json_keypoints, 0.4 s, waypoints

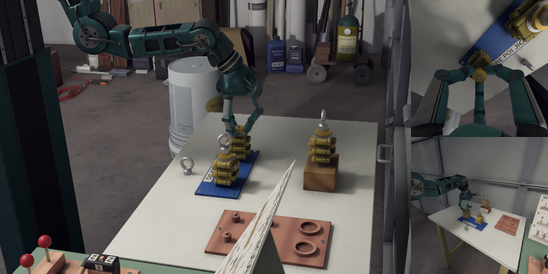R 494 144 93, 0 0 -100, -89 -46 0, 25, tips 0 -20 152, 18 11 152, -18 10 152. Base. Camera 1071 -977 647, -47 78 -42, 87 49 -5
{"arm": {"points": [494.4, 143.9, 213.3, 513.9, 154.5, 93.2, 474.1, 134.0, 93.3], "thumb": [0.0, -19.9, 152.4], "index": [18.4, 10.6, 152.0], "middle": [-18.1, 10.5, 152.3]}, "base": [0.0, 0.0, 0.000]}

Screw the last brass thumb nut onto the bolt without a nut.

{"arm": {"points": [493.6, 143.7, 213.0, 506.7, 165.4, 93.0, 479.5, 121.9, 93.1], "thumb": [0.0, -23.8, 152.5], "index": [20.5, 12.0, 152.1], "middle": [-21.2, 12.1, 152.5]}, "base": [0.1, 0.0, 0.000]}
